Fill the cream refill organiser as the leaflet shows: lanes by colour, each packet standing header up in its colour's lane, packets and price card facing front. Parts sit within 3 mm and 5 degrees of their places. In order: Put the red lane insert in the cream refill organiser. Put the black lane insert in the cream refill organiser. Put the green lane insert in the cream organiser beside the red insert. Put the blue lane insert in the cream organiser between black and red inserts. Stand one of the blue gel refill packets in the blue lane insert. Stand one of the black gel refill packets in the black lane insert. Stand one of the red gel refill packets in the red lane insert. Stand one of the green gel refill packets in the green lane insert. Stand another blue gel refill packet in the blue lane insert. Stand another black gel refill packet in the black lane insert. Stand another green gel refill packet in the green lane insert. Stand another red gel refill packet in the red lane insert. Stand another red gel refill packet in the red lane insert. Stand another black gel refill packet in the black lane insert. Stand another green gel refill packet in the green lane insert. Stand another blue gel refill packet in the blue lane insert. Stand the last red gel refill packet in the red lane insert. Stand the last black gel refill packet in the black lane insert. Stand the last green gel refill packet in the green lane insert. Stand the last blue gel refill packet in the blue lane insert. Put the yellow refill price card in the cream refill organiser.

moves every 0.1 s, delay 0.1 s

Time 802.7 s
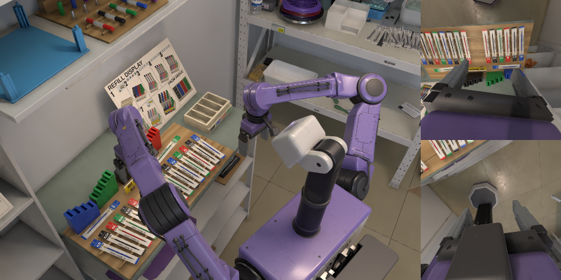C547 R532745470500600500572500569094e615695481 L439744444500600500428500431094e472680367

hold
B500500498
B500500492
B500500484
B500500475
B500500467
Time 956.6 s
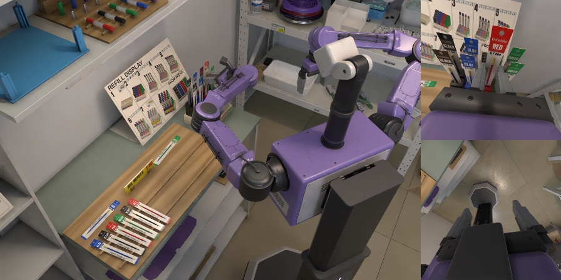C547 R593745545500600500590500543094e675695529 L491767589424542550555501584024e492731490

L499510501
L499515501
L500521500
L500523500
L500522500
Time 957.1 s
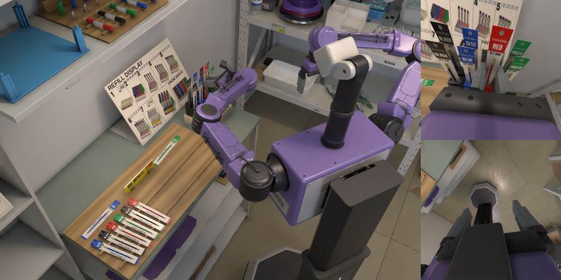C547 R593745545500600500590500543094e675695529 L491772590424542550555501584024e493734490

L500517500
L500512499
L500507499500500500510
L500503500500500500508
hold
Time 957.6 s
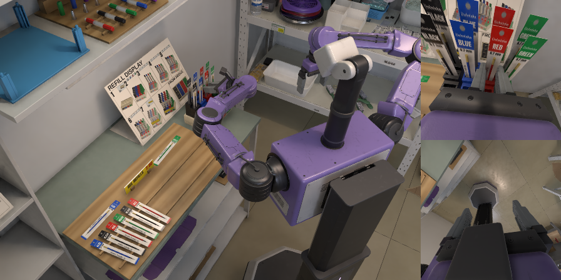C547 R593745545500600500590500543094e675695529 L491780589424542550555501584024e493738491

L500500500
hold
hold
L502499498
L506499495
L510498489499500499500e495498497
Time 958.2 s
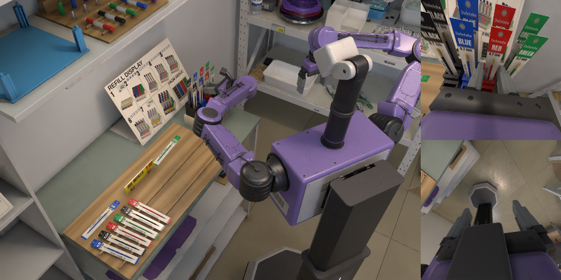C547 R593745545500600500590500543094e675695529 L491780589424542550555501584032e493738491

L511498483499500498500
L507499472497500495500
L499502461494499491500
L487505450491499487500
L477507443489499483500
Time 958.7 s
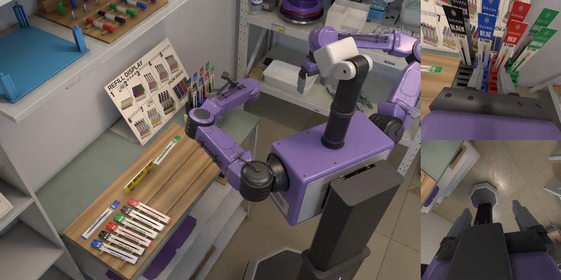C547 R593745545500600500590500543094e675695529 L494780577428550547555501584032e487735486

L471509438488499481500
L469509436488498480500
L469509435488498481500
L470509435487498481500
L470509435487499480500
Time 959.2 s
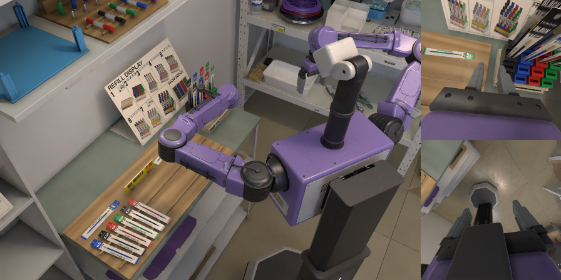C547 R592745545500600500590500543094e675695529 L481784548446577535554500584032e466734462

L470509435487499480500
L470509434487499480500
L471510435487498480500
L471512435488498481500
L472513436488499481500
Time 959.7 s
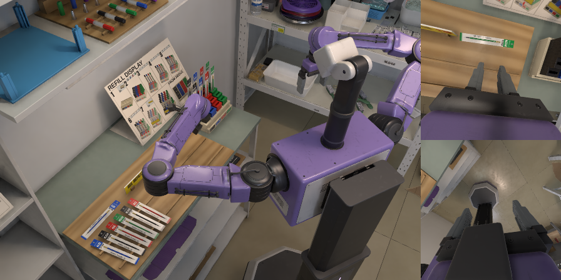C547 R592745544500600500590500543094e675695529 L467788518473595517552500585032e457736431

L472514436488499481500
L471515436489499481500
L471515436489499482500
L471515435489499482500
L472514436489499482500
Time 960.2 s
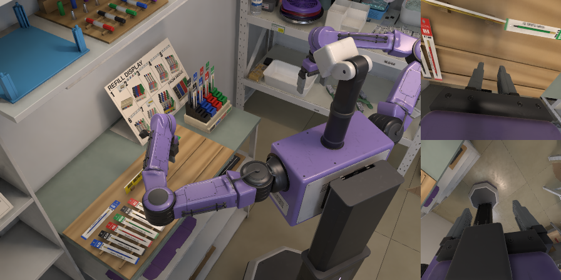C547 R593745544500600500590500543094e675695529 L453795488502600499551499586032e460737407

L472514436489499482500
L472515438489499483500
L474515442489499484500
L478516452491499486500
L484516464493500490500
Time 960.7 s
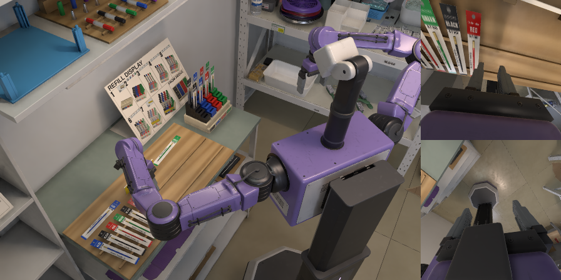C547 R593745544500600500590500543094e675695529 L441802460529594484550500587032e464738396

L490514478496500494500
L495510490
L498506497499500499500
L500503499
hold
